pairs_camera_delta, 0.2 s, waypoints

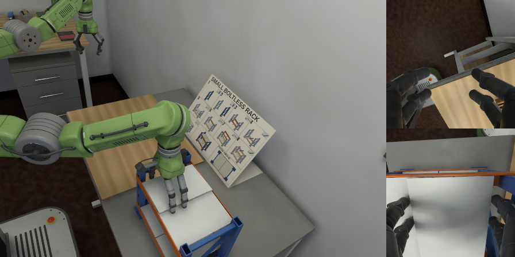R -76 177 784, -9 79 60, -52 -55 65, 120, tips 18 -68 148, 18 68 148, -18 68 148, -18 -67 148. L -490 -373 1277, -13 75 65, 98 1 18, 59, tips 18 38 147, 18 -38 147, -18 -38 147, -18 38 146. Base. Camera 872, 13 -74 -65

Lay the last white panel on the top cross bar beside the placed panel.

R: position x=+0 y=-1 z=-1 grip=+2 thumb thumb_x=+0 thumb_y=-2 thumb_z=+0 index index_x=+0 index_y=-1 index_z=+0 middle middle_x=+0 middle_y=-1 middle_z=+0 ring ring_x=+0 ring_y=+0 ring_z=+0 | L: position x=+0 y=+0 z=+0 grip=-1 thumb thumb_x=+0 thumb_y=+0 thumb_z=+0 index index_x=+0 index_y=+0 index_z=+0 middle middle_x=+0 middle_y=+0 middle_z=+0 ring ring_x=+0 ring_y=+0 ring_z=+0 | base forward=+0 left=+0 turn_left=+0.0
